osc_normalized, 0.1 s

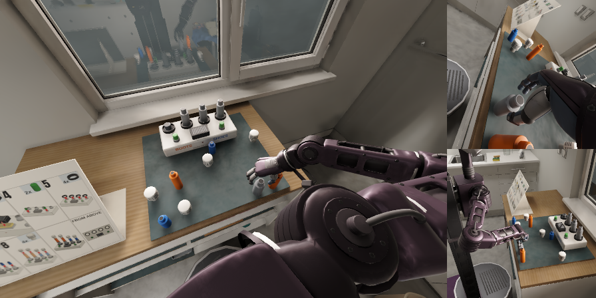R 248 -306 97, 1 0 -100, 67 74 1, 49, tips 13 8 104, 20 70 105, 5 69 106, -8 34 55, -18 33 50. Base. Head -37 51. Camera 131 -58 593, 49 -37 -79, -60 -80 0

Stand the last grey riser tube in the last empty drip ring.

[0.002, 0.000, -0.032, 0.000, 0.000, 0.000, 0.02, 0.000, 0.007, 0.000, 0.000, -0.008, 0.000, 0.000, -0.008, 0.000, 0.000, 0.000, 0.000, 0.000, 0.000, 0.000, 0.000, 0.000, 0.000, 0.000, 0.000]
